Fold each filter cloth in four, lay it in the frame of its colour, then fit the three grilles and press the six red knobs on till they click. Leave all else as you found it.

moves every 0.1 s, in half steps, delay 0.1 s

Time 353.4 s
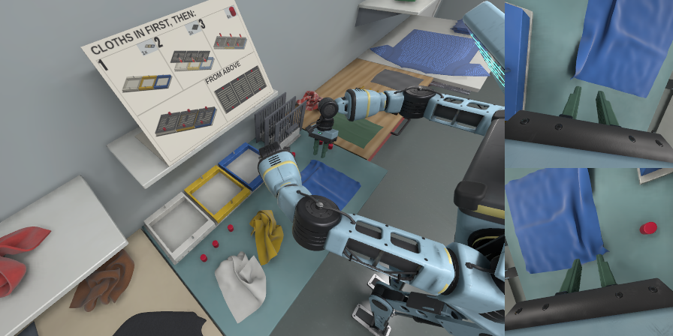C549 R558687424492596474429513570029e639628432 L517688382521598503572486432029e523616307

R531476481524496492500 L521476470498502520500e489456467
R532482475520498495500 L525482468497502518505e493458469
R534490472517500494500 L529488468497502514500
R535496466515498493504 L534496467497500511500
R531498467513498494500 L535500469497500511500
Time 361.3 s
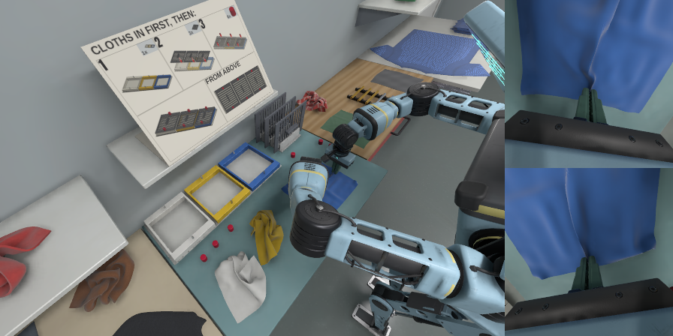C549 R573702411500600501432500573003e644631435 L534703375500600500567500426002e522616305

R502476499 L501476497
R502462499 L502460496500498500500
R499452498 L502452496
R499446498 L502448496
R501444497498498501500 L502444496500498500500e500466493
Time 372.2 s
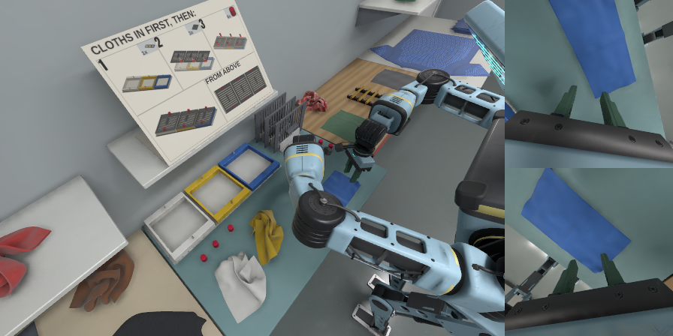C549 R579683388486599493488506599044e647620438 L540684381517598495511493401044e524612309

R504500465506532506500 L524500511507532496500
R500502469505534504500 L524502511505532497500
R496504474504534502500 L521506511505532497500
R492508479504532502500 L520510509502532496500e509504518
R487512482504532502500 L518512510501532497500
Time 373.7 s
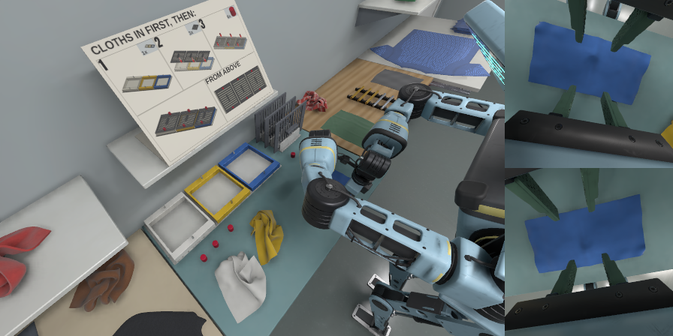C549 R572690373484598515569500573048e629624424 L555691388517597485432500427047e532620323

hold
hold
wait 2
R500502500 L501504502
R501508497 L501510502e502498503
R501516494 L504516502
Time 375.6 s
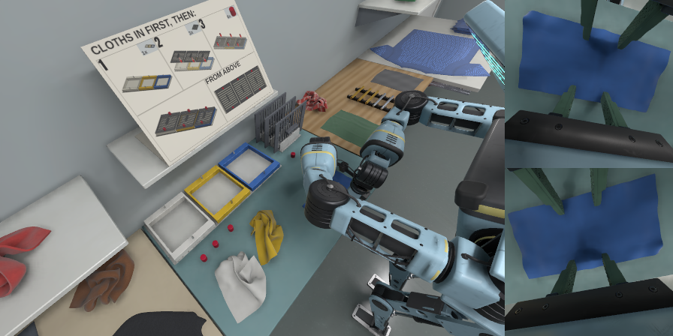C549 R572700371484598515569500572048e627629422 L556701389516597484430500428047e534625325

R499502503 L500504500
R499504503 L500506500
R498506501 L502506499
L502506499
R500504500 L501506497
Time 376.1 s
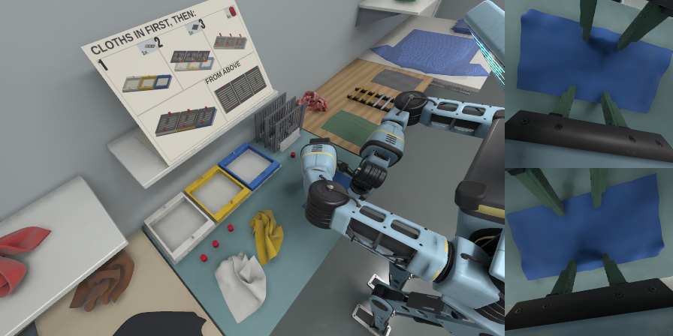C549 R572701371484598515569500572048e627630422 L556702389516597484430500428047e534625325

R500506500
L502504499
R500504500 L502506499
R498506501 L502506499
L500508500
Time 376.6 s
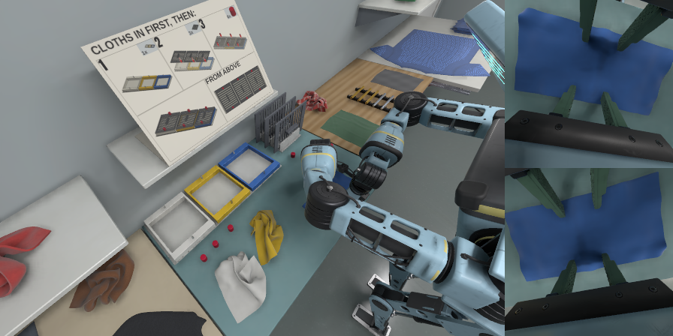C549 R572701371484598515569500572048e627630421 L557703389516597484430500428047e534626325

R501504502 L500508500500500500500
R501504502
hold
hold
R500504500500500500494 L500506500500500500495
hold
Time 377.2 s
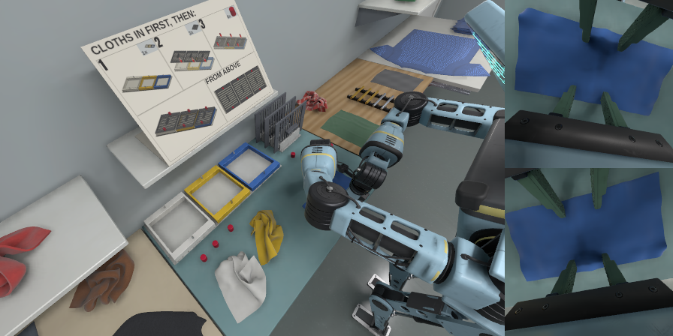C549 R572701371484597515569501572042e628630422 L557703389517597485430501428042e533626325

R501504502 L499504498
R501504502502500499500
R501506502502500499494 L499504498498500501494
hold
R501504502 L500506500
hold
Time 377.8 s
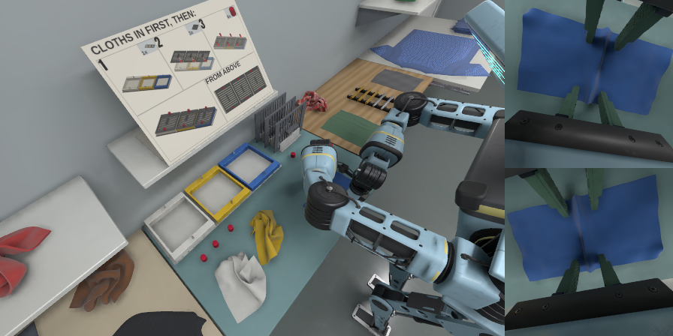C549 R572701371483597516569500572036e627630421 L557703389516597485430501428036e533626325

R501506502500500500494 L499506498500500500494
hold
hold
hold
R501504502501500497494 L499506498498500501493
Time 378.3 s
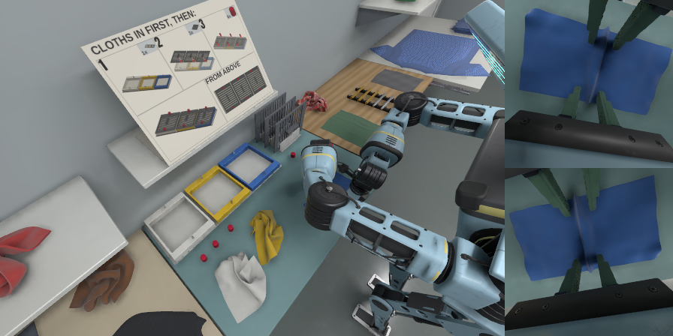C549 R572701371483597515569501572030e628630422 L557703389516598485430501428030e533626324

hold
R498506501500500500500
hold
R501504502500500500494 L500504500500500500494
hold
R500506500 L499506498
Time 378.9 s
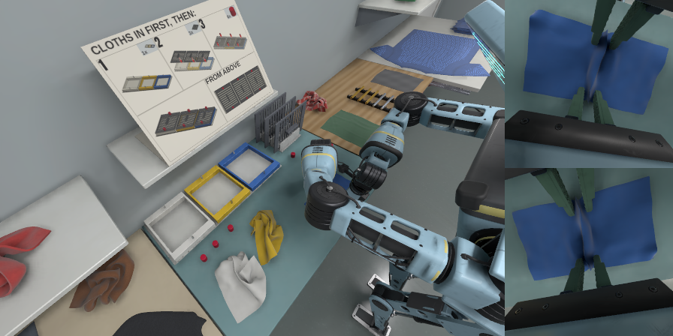C549 R572701371483597515569500572019e628630422 L557703389516598485430501428018e533626325

hold
R501506502500500500493 L499506498498500501494
hold
hold
R500504500
R500506500501500497496 L497506499500500500496
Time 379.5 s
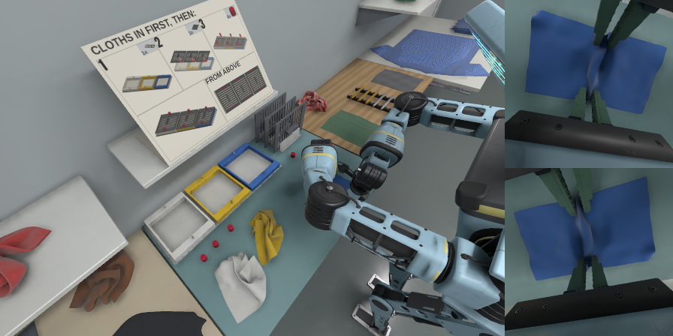C549 R572701371483597515569501572012e628630422 L557703389516598485430500428012e534626325

hold
L499504498500498500497
R501504502500500500500
R501504502500500500495 L498506501
hold
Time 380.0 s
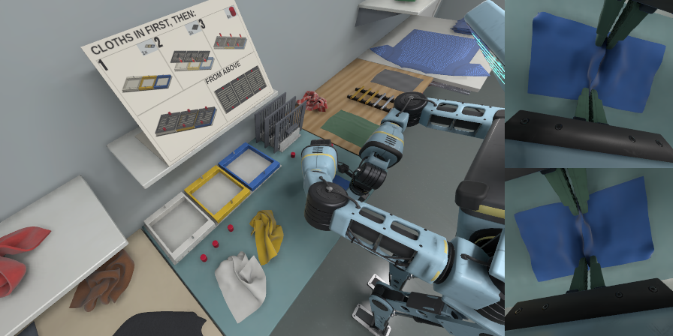C549 R572701371484597516569500572007e627630421 L557703389516598485431501428004e533626324

R500506500 L499506498
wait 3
L499504498
R500502500 L499502498
R500494500 L500494500
R500484500 L500484500
R500470500 L500468500499502498500
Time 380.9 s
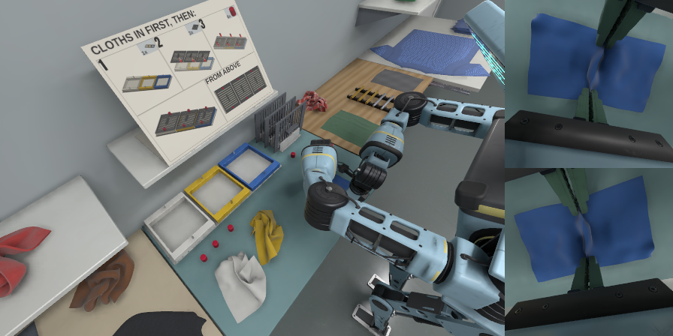C549 R572700371484597516569500572004e627630422 L557702389516598485431500428004e533625324

R500458500 L500458500
R498452501 L500452500498500501500
R498450501 L500450500498500501500
R498450501500502500500 L500448500e497468499
R500450500e499468503 L500448500e499466498
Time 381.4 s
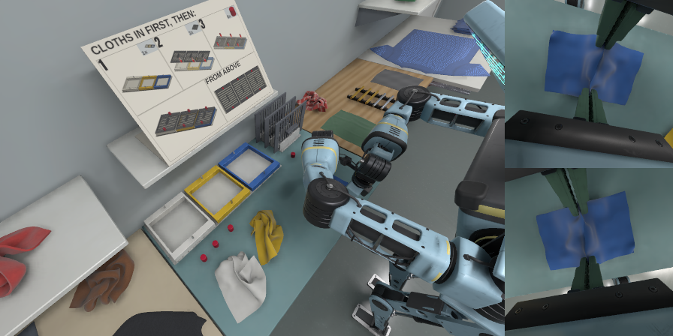C549 R571688371484597516569500572004e628623423 L557690389516597484430500428004e532618323

R500448500e498464501 L500448500
R500448500499500498500 L502448499
R500452500 L501452497
R499452503500498500500 L500450500497498499500
R503462505500492500500 L499462498497492499500
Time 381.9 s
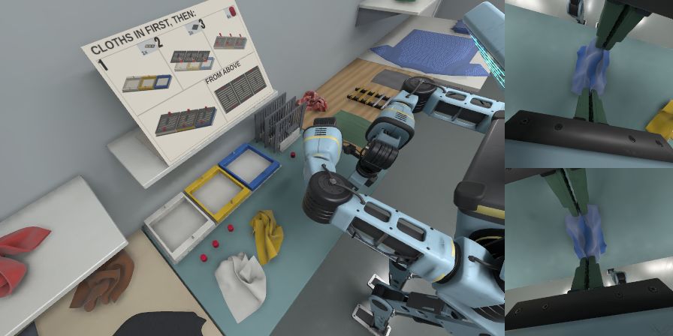C549 R571675371484598515570500572004e628616424 L557677389516597484430500428004e531612322

R504470507499488498500 L501470497500488500500
R506480510499482498500 L501480494500482500500e494484487
R507488512499476498500 L500488493499478498500e492488484
R510494513498474497500 L499494491499474498500e490494485
R511498514498474497500 L499498491499472498500e488498481
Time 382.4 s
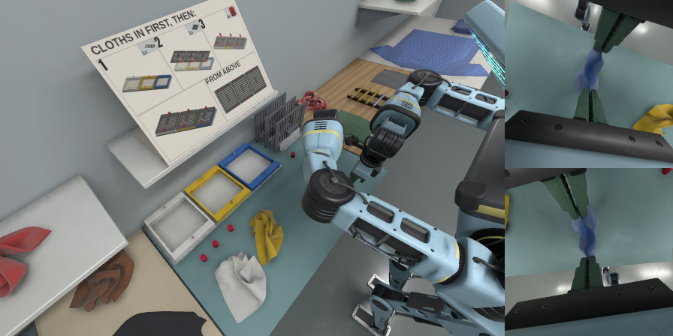C549 R573668374483598512557500582004e632613427 L557669387520597486443500418004e530608319

R510496515499472498500 L500496493499472498500e490496485
R511498514499472498500 L502498492499472498500
R511498514498472497500 L501496490499472498500
R510498513498472497500 L502496492499472498500
R508498514500472496500 L502498492499472498500
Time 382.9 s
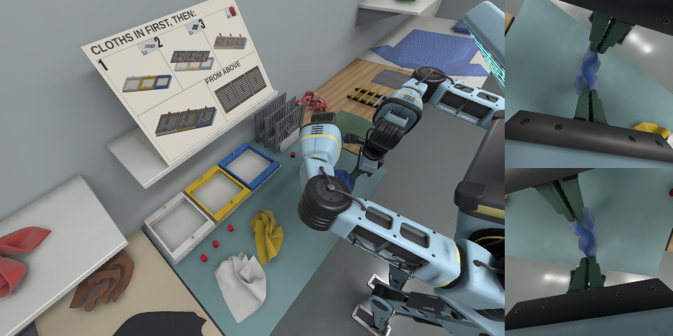C549 R576667377483598506536500593004e637613431 L557668385524597491464500407003e527608315

R507498515500472496500 L505498492499472498500
R507500515500472496500 L505498492498472497500
R506500513499472498500e515496509 L506500494500472496500e491494482
R506500513499472498500 L506502494501472497500
R506500513500472496500 L507500493501474497500
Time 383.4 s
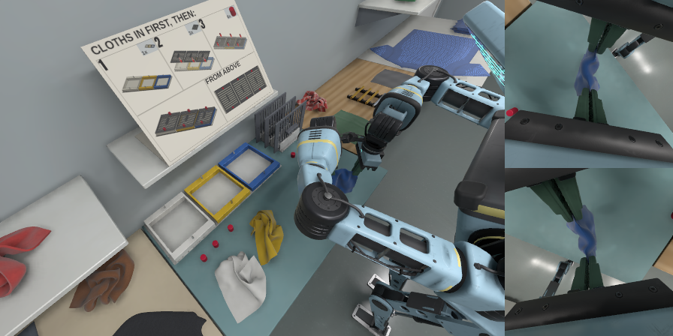C549 R578667381485599502510500600004e641613434 L558668383528596497490499400003e525607310

R506500513500472496500 L507500493500472496500
R505500516500472496500 L506500494500472496500
R504500514501474497500 L508500495501472497490
R506500513501472497500 L508500495501472497500
R505500511501472494500 L508500495501474497500
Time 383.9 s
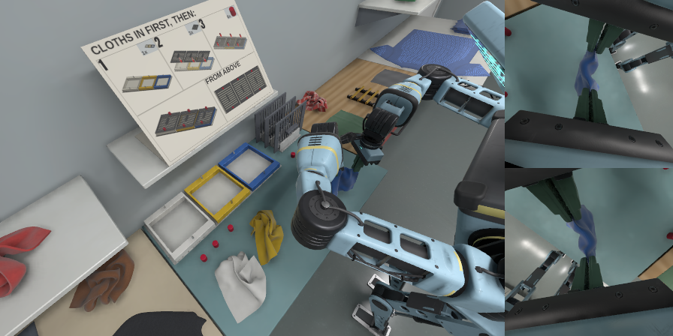C549 R579667385488599498483500599004e644614436 L560668382531595505517500401003e522607305

R503500512501472494500 L508500495501472497500e495490480
R500500512502472496500 L508500495502472496500e495490480
R501500513502472496500 L510500494502472496500e495494480
R502502511502474496500 L510502494501472494500e495494480
R502500511502474496500 L510500496502472496500e496494482
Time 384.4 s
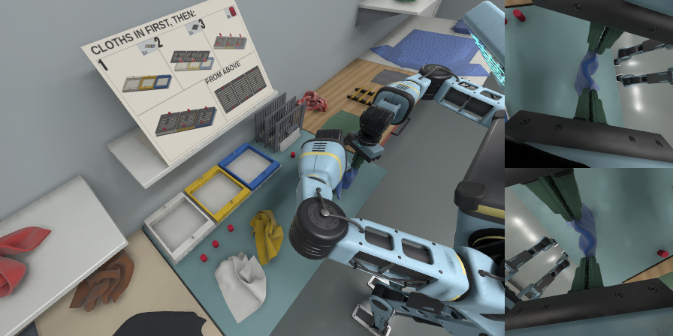C549 R580667388493600497458500591004e645614437 L562668380532594514542500409003e521605299

R502502511503472493500 L510502494502472496500e495498480
R500498512504472495500 L510498494502474496500
R499500510502474496500 L508500495502474496500
R499498510502476496500 L508500497501476497500
R500500507502482496500 L507502496501482497500
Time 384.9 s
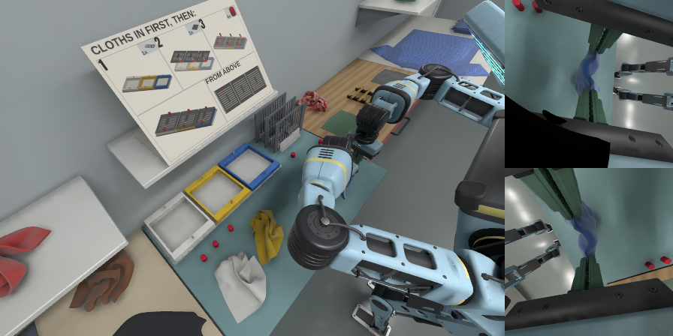C549 R580667391498600499436500577004e645614436 L565667379530592525564500423003e520604294

R500500504502488499500 L505500497502488499500
R499500503502492499500 L503500498502492499500
R501500502 L500500500500496500500
hold
hold
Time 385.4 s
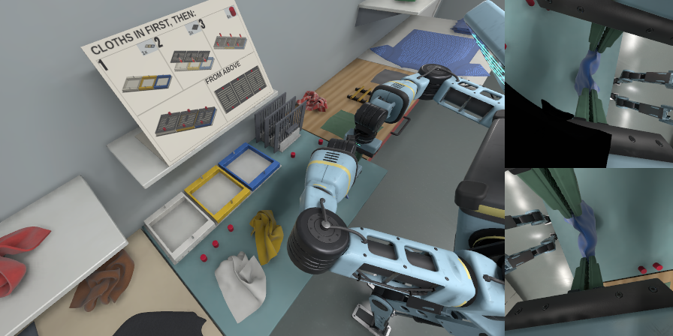C549 R580667393500600500428500570004e644614436 L566668378529591528571499430003e519603293

hold
hold
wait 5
B502501500
B507505500
B514511500
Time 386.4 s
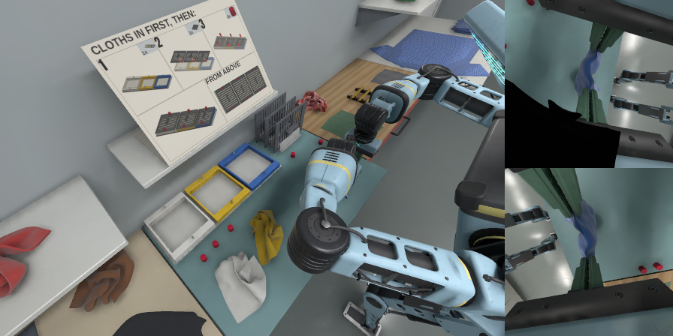C549 R580667393500600500428500570004e643614436 L566667378529592528571499430003e518603293

B522518500
B530523500
B535528499
B540531499
B543533499
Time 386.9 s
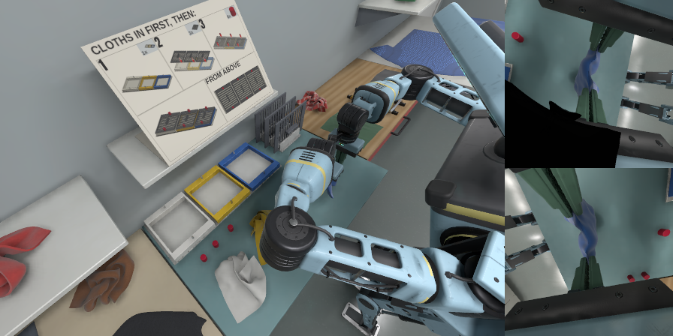C549 R564667394500600500428500570004e628614438 L550668380529592528571499430003e503603295

B544535500
B543535500
B543533500
B540531499
B535527499
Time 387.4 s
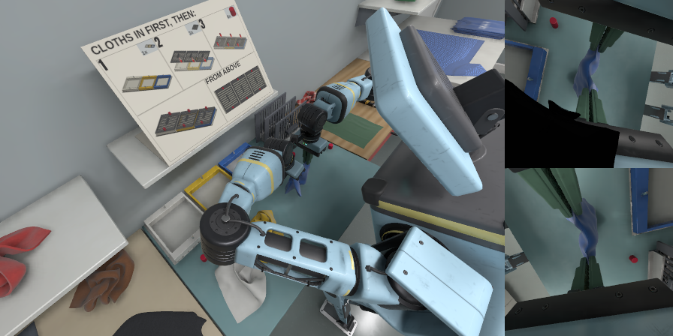C549 R534667398500600500429500570004e598614441 L519668383529591528571499430003e473603298

B530523500
B523518500
B516513500
B508506500
hold
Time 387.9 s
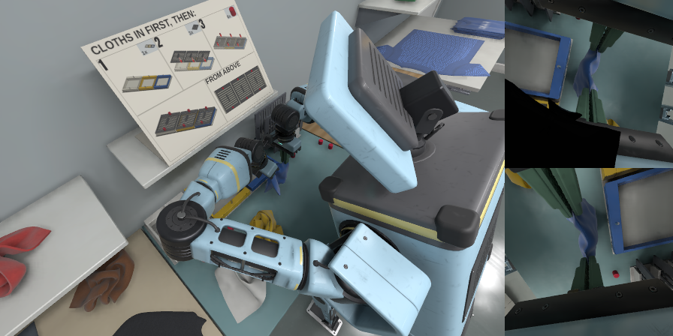C549 R515667400501600500429500570004e579614443 L500668386529591528571499430003e454603301

hold
hold
hold
hold
hold
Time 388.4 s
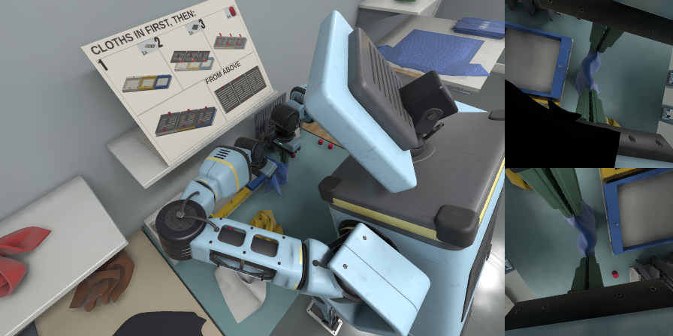C549 R515667400500600500429500570004e578614443 L500668386529592528571499430003e453603301

hold
hold
hold
hold
hold
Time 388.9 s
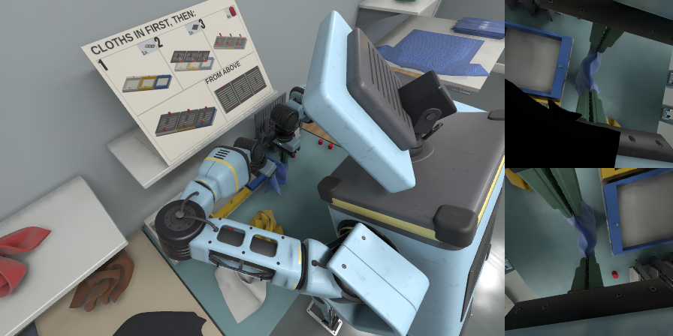C549 R515667400500600500429500570004e578614443 L500668386529592528571499430003e453603301

hold
hold
hold
hold
hold
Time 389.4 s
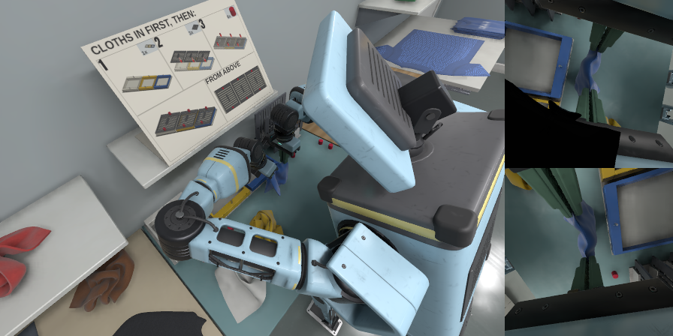C549 R515667400500600500429500570004e578614443 L500668386529592528571499430003e453603301

hold
hold
hold
hold
hold
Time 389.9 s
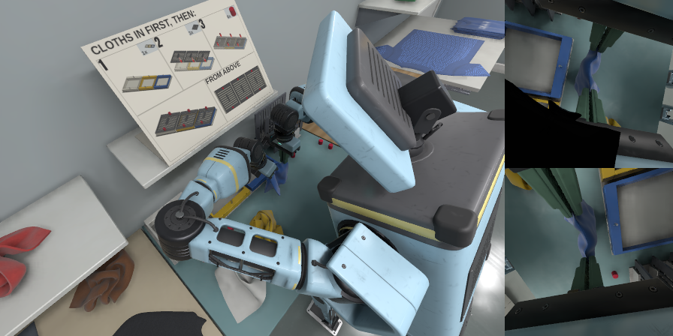C549 R515667400500600500429500570004e578614443 L500668386529592528571499430003e453603301

hold
hold
hold
hold
R498500501 L498502501
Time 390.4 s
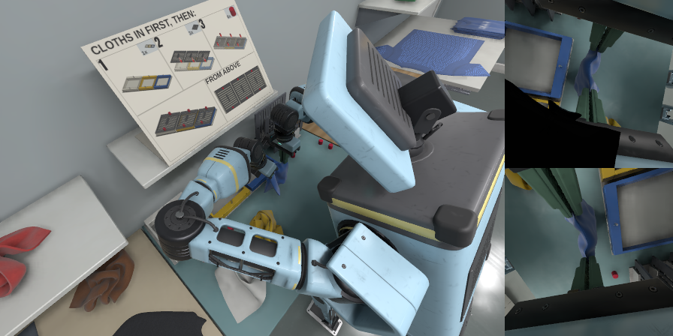C549 R515667400500600500429500570004e578614443 L500668386529592528571499430003e453603301

R496502505503500501500 L496502505503500501500
R494506509504500500500 L493504507504500502500
R487508513507500500500 L487508510505500504500
R485510517510498501500 L483512515507498503500
R482512521513498501500 L481512519509498504500
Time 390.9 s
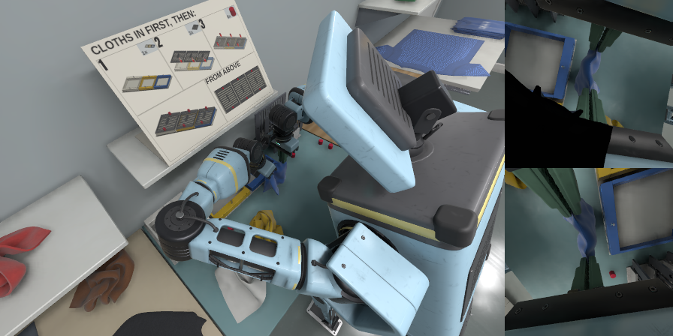C549 R512668402500600504429497570004e577614442 L498669388527591531571503430003e453605301

R480512522513500501500 L479512520510500505500
R479510520513500501500 L479510520508500505500
R478510521511500503500 L478510521508498505500
R478508521508500505500 L479510520508498505500
R478508521505500504500 L479508520506500506500
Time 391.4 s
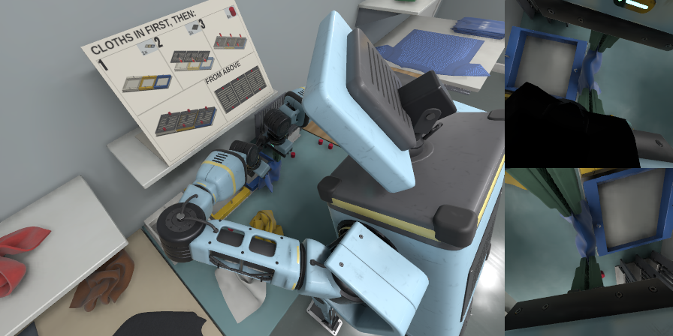C549 R507671408499599515429489569004e573614440 L492672393523589538571511431003e453607301

R479508523506500506500 L478506521506500506500e503498508
R479508523506500506500 L478506521505500504500
R479508523506500506500 L478508521505500504500
R479510520505500504500 L480510522505500504500
R479510520505500504500 L480512522505500504500
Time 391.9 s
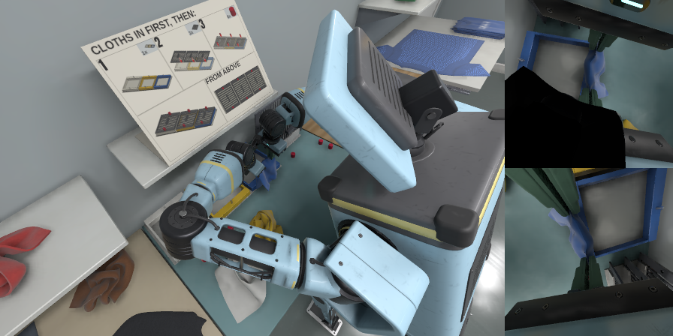C549 R502673414495598519429483569004e572614439 L487674398520589542571517431003e453608303

R481512519 L479514520505498504500
R480516517502498503500 L480514517
R480516517502498503500 L480516517502500503500
R483518518504500502500 L483518518502500503500
R483518518504500502500e492502495 L483516518502500503500
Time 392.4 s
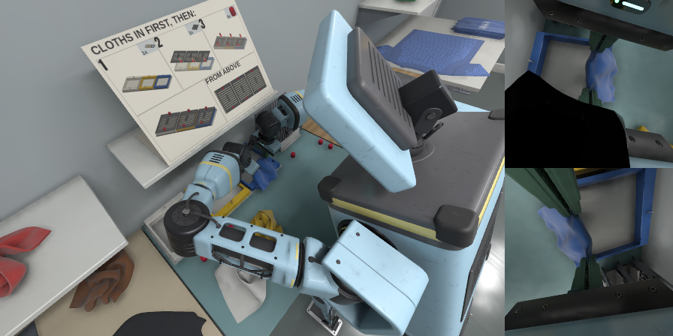C549 R496677419492597522430479568004e570617438 L481678404516588545570522432003e454612307

R482518516502500503500 L481516519504500502500e503506512
R482516516502500503500 L482518516
R483518515 L483516518
R485520517501500502500 L483520515501500502500
R485520517 L483520515
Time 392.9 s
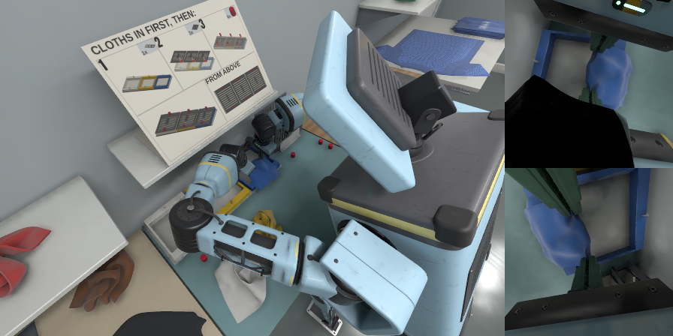C549 R491682423490597524430476567004e568619436 L477683408515587546570523433003e454614309

R485520514 L485520514
R487520513 L488520515
R487518513 L487518513
R489514509 L489514509
R493510507 L493510507
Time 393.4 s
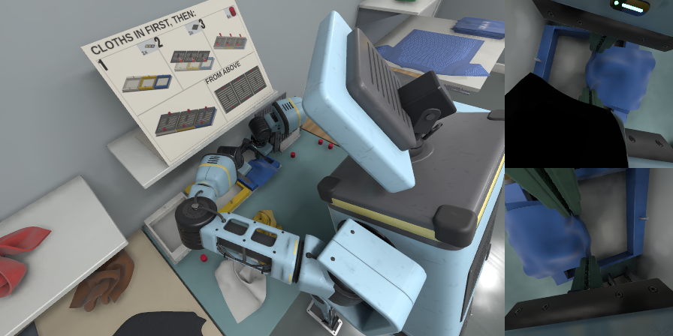C549 R487687427490597524430476567004e566622435 L473688412515587547570524433003e455619312

hold
R498502501 L499502503
hold
hold
hold
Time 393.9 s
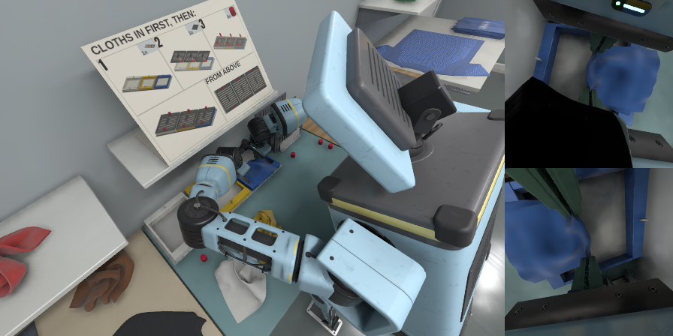C549 R486689428490596524430476567004e566623434 L472690413515587547570525433003e456620313

hold
R498500501 L500502500
R498502504 L497504502
R494506506 L493506504499500498500
R491508508 L491506508
R489508509 L490508511
R489510512499500498500 L489510512
